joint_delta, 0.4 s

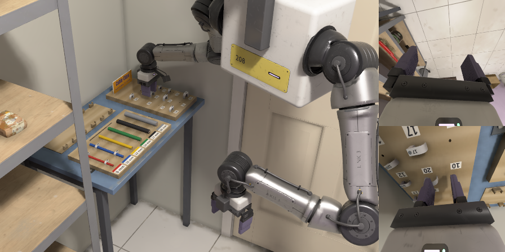R joints -42 21 61 80 46 -78 8, -49 -684 860, 0 -1 -100, 94 34 0, 36. L joints 18 33 -64 124 31 -101 71, 275 111 933, 0 0 -100, 0 100 0, 94. Torso joints 525. Base. Camera 1010 742 1903, -55 -61 -57, -75 66 2

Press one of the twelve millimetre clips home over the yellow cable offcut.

R476533540353554554374500 L501500500500500500500500 B500500500
